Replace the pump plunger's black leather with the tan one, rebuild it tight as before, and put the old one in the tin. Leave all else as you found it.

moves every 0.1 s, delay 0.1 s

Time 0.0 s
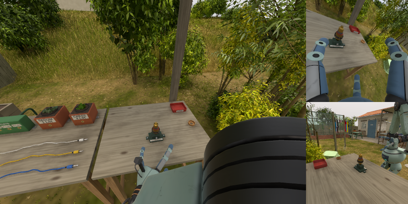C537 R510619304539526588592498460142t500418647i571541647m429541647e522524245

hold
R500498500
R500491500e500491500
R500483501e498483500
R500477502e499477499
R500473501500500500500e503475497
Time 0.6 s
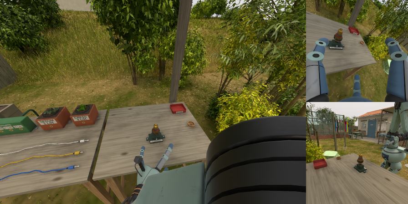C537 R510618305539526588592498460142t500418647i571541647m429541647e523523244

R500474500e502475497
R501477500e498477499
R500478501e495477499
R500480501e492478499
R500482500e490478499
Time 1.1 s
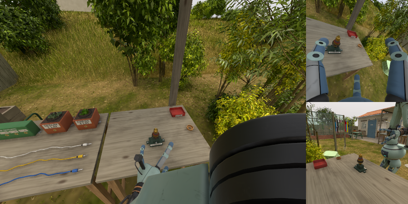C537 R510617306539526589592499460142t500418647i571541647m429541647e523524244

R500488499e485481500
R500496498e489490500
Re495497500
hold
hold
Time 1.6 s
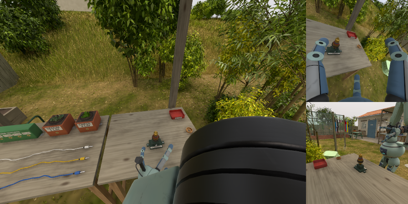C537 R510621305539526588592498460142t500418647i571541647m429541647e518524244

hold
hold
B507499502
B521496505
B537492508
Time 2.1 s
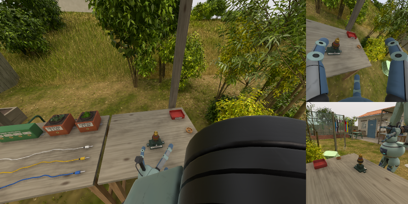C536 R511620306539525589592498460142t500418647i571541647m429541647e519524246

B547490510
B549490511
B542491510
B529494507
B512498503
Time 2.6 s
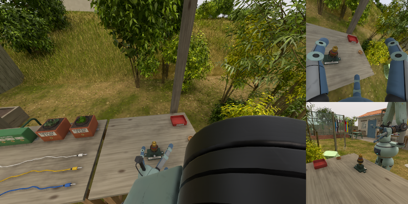C537 R510621305539526588592498460142t500418647i571541647m429541647e517524241

hold
B498500500
B501500501
B503499501
B505499501
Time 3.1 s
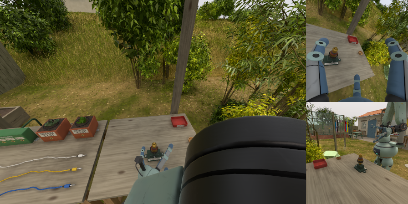C537 R510620306539526588592498460142t500418647i571541647m429541647e518524244

B506499501
B506499501
B506499501
B507498502
B508498502
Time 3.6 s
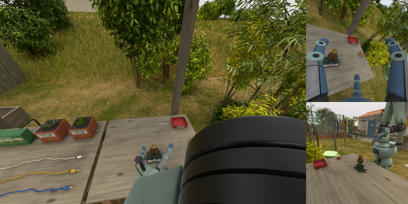C537 R510620306539526588592498460142t500418647i571541647m429541647e518524244

B509498502
B509498502
B509498502
B510498502
B510498502
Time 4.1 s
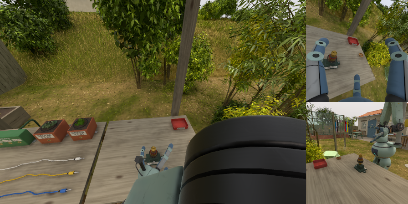C537 R510620306539526588592498460142t500418647i571541647m429541647e518524244

B510498503
B510498503
B511498502
B511498502
B510498503
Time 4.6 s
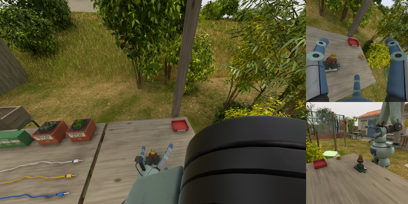C537 R510620306539526588592498460142t500418647i571541647m429541647e518524244

B510498503
B510498502
B510498502
B509498502
B509498502
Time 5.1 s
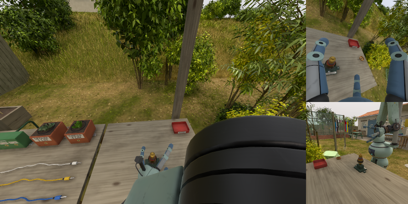C537 R510620305539526588592498460142t500418647i571541647m429541647e518524244

B508498502
B508498502
B507498502
B506499501
B505499501
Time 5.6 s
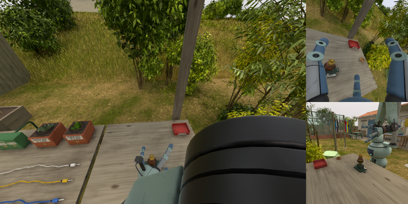C537 R510620305539526588592499460142t500418647i571541647m429541647e518524244

B505499501
B504499501
B503499501
B502500501
hold
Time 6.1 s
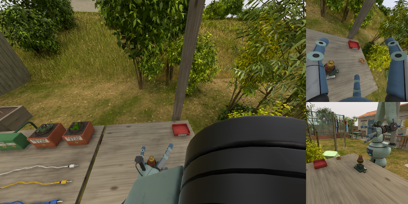C537 R510620306539526588592499460142t500418647i571541647m429541647e518524244

hold
hold
hold
hold
hold
hold
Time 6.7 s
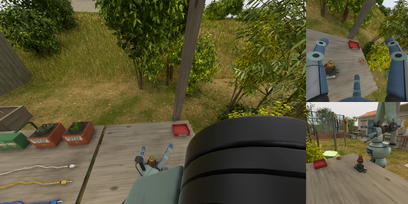C537 R510620306539526588592498460142t500418647i571541647m429541647e518524244

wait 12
R506502501501506506500t500511500i491495500m509495500
R513504501502514514500t500512500i490494500m510494500
R520507500505523523500t500511500i491495500m509495500
R524509498507530529500t500507499i491495499m509495499
R523511497510535532500t500506500i491495500m509495500
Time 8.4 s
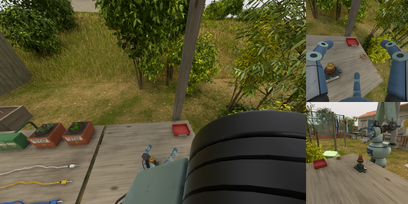C537 R516622305550531581581518443124t500430647i561535647m439535647e519523246

R521512495512537533500t500505500i491495500m509495500
R517512493514538532500t500506500i490494500m510494500
R513512491515539531500t500507500i490494500m510494500
R508512491516541529500t500508500i490494500m510494500
R503511493517541527500t500508500i490494500m510494500
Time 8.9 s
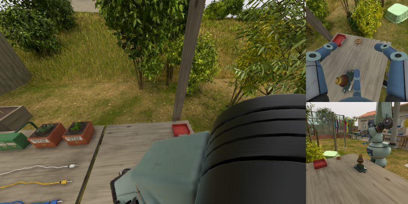C537 R527629301570553548505564423096t500440647i547527647m453527647e525523250

R499510494519541525500t500508500i490494500m510494500
R497510495519543523500t500508500i491495500m509495500
R494509496519543521500t500508500i495497500m505497500
R490507498519544520500t500511500i497498500m503498500
R488505501519544518500t500501499i498499499m502499499
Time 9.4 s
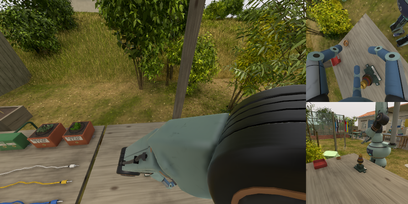C537 R526635297565574516429567478067t500452647i534519647m466519647e529522253

R487505503519545517500t500509498i486492496m514492496
R486504505518546515500t500505500i499500500m501500500
R485502507517546514500t500504501
R484501509516547513500t500502501
R484500511515547511500t500501500
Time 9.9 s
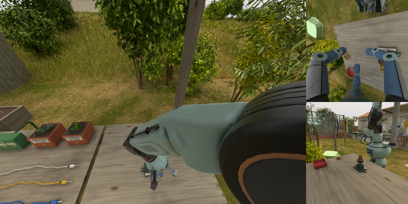C537 R517638299542591496437533570056t500462647i530518646m470518646e534522255

R484499513515548510500
R485498515514549510500
R486497516512549509500
R487497517511550508500
R488496518511550507500
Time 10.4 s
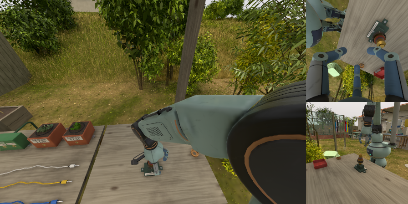C537 R509637306521598492509506599057t500463646i531519647m469518647e536522257

R489496519510550507500
R491496519509551507500
R492496519508551507500
R493496518507549506500
R495499516505547505500
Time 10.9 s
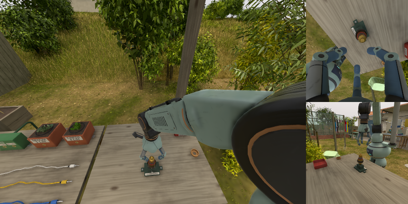C537 R502635317502600500591499542057t500463646i531519647m469518647e539522258

R497508511502540503500
R499518506500533501500
R500523502498524500500
R500522499497518499500
R500512499498509499500
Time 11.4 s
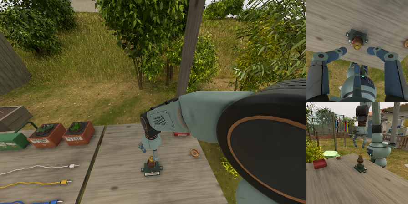C537 R501641321499600502599501484057t500463646i531519647m469518647e537525262

R500504499
hold
hold
R500509500t500505500i496497500m504497500
R500519501
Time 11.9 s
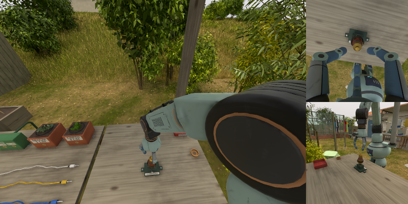C537 R501645321500600500597500476057t500463646i531518647m469518647e535526265

R501527501t500505500i496497500m504497500
R501529501t500505500i495497500m505497500
R500527501501501500500t500505500i495498500m505498500
R500521500t500505500i495498500m505498500
R500512500500500500500t500505500i495497500m505497500
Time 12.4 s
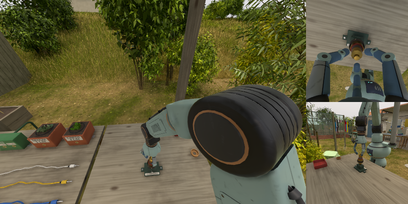C537 R502658322500600500597500476042t500471646i525514647m475514647e532531271

Rt500505500i496497500m504497500
Rt500505500i496497500m504497500
Rt500505500i495497500m505497500
Rt500499500i495497500m502499500
Rt500501499i499500499
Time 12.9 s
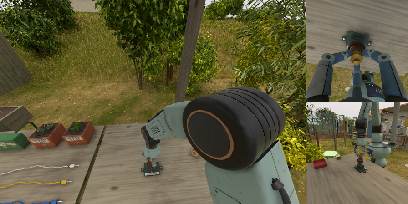C537 R502661322500600500597500476028t500477647i519511647m480511647e531533273

Rt500509497i490494495m511494495
Rt500516494i483490490m518489490
Rt500516493i482490490m519489489
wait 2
R500499500500496500500t500514494
R500498500500491500500
R500498500500486500500
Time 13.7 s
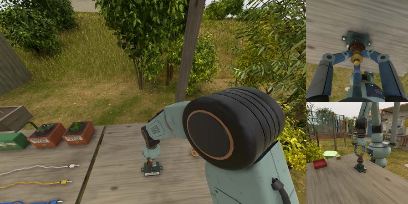C537 R502661322500600500598500480025t500479646i517510646m482511646e531533273

R500499500500481500500t500515493i482489489m520488489
R500499500500474500500t500517492i479487488m522487487
R500498500500466500500t500519491i477486486m524486485
R500499500500456500500t500517492i480487488m522487487
R500499500500449500500t500519491i478486486m524486485
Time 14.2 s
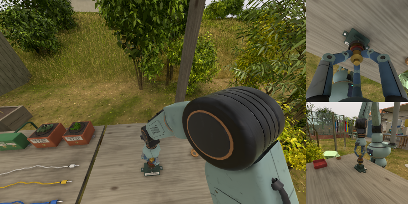C537 R502661322500600500598500521025t500479646i517510646m482510646e531533273

R500498499500445500500t500520490i477486485m526486484
R500499499500444501500
R500499500500445501500i477485485
R500499500500444500500
R500499500500444500500
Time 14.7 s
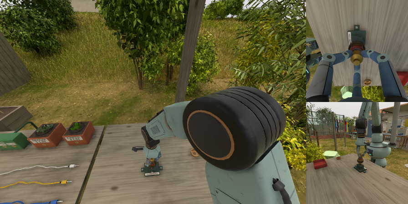C537 R501661322500600500535500594025t500479646i517510646m482510646e531532273

R500499500500444500500
R500499499500444500500
R500499499500445500500
R500499500500445500500
R500499500500445500500
